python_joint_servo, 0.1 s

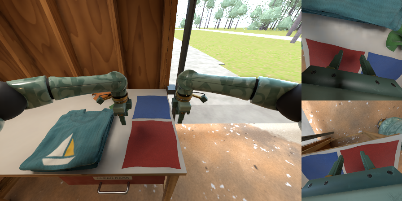R joints 107 27 -102 81 124 -97 -7, 583 -144 930, 5 0 -100, -100 0 -5, 52. L joints 108 25 -104 81 124 -94 -7, 578 133 925, 5 0 -100, 100 0 5, 52. Torso joints 267. Base. Head 0 36. Camera 184 0 1318, 81 0 -58, 0 -100 0
right.servo_j([1.869, 0.463, -1.774, 1.408, 2.166, -1.686, -0.126])
right.gripper.move(0.052)
left.servo_j([1.885, 0.440, -1.815, 1.419, 2.172, -1.643, -0.115])
left.gripper.move(0.052)
torso.move(0.267)
base.move(0.000, 0.000, 0.000)
head.move(-0.001, 0.620)

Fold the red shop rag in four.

right.servo_j([1.820, 0.320, -1.748, 1.174, 2.178, -1.697, -0.207])
left.servo_j([1.834, 0.293, -1.794, 1.185, 2.185, -1.661, -0.190])
